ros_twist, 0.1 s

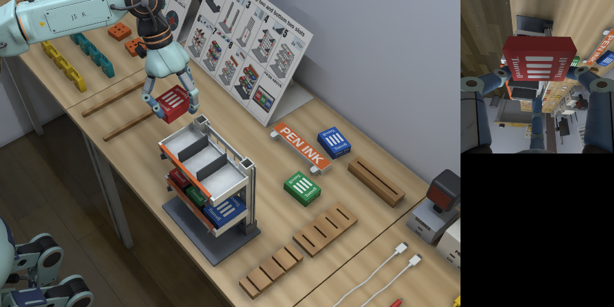R 472 -303 1178, 1 -36 -93, 92 -36 15, 75, tips 0 -49 147, 44 29 147, -30 17 145. Base. Camera 34 -1020 2062, 39 48 -79, 77 -64 -1

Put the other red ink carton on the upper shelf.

twist: {linear: {x: -0.079, y: -0.168, z: 0.033}, angular: {x: -0.09, y: -0.08, z: -0.26}}
gripper: {position: 0.063}
thumb: {thumb_x: 0.000, thumb_y: 0.000, thumb_z: 0.000}
index: {index_x: 0.004, index_y: 0.010, index_z: 0.006}
middle: {middle_x: -0.012, middle_y: 0.007, middle_z: 0.003}
cmd_vel: {linear: {x: 0.000, y: 0.000}, angular: {z: 0.00}}
